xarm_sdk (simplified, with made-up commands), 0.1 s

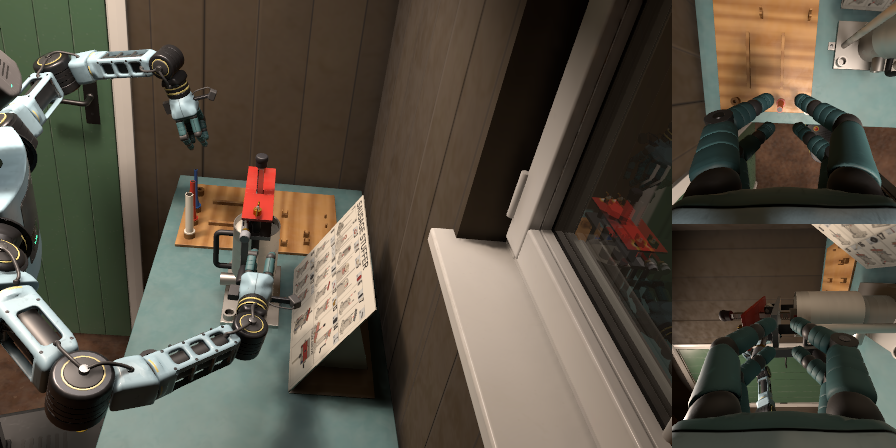R 564 -163 1032, 37 93 0, 0 0 -100, 13, tips 18 -15 131, 19 14 131, -19 17 131, -19 -18 131. L 507 321 1066, 33 -9 -94, -26 -97 0, 20, tips 19 18 131, 19 -18 131, -19 -18 131, -19 18 131. Base. Camera 263 -1161 1870, 34 75 -57, 94 -33 13
right.set_servo_cartesian([563.9, -163.5, 1031.8, -90.1, 0.2, -21.4])
right.set_gripper_position(102)
right.move_thumb(18.5, -15.2, 131.1)
right.move_index(18.6, 14.4, 131.4)
right.move_middle(-18.6, 17.0, 130.9)
right.move_ring(-18.6, -17.7, 130.8)
left.set_servo_cartesian([506.6, 320.7, 1066.4, 180.0, -19.9, -15.0])
left.set_gripper_position(153)
left.move_thumb(18.6, 18.3, 130.8)
left.move_index(18.6, -18.0, 130.9)
left.move_middle(-18.6, -18.1, 131.3)
left.move_ring(-18.6, 18.1, 130.9)
base.move(0.0, 0.0, 0.0)

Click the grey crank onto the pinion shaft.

right.set_servo_cartesian([551.2, -158.4, 1057.7, -89.8, 0.1, -21.2])
right.set_gripper_position(30)
right.move_thumb(18.5, -10.3, 131.1)
right.move_index(18.6, 8.4, 131.4)
right.move_middle(-18.6, 12.6, 130.9)
right.move_ring(-18.6, -13.7, 130.8)
left.set_servo_cartesian([506.7, 320.8, 1066.4, 180.0, -20.0, -15.0])
left.set_gripper_position(157)
left.move_thumb(17.8, 17.9, 130.8)
left.move_index(18.6, -17.7, 131.1)
left.move_middle(-18.6, -19.0, 130.5)
left.move_ring(-18.6, 18.1, 130.6)
base.move(0.1, 0.0, 0.0)
